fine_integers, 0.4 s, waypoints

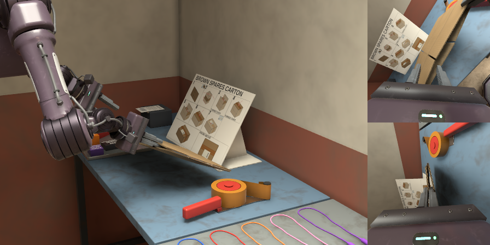R 463 -98 1010, 87 3 -49, -49 -2 -87, 3. L 415 125 1055, 76 -18 -63, -63 -46 -63, 40. Base. Camera -203 -1346 1511, 50 82 -30, 85 -52 -1
46297,-9753,100951,-16008,15364,-9123,252,41541,12481,105541,-21591,14325,-11613,4036,0,0,0

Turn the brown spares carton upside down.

46343,-9816,100980,-15892,15343,-9101,39,42409,14470,104113,-18297,14991,-10709,4036,0,3,-4
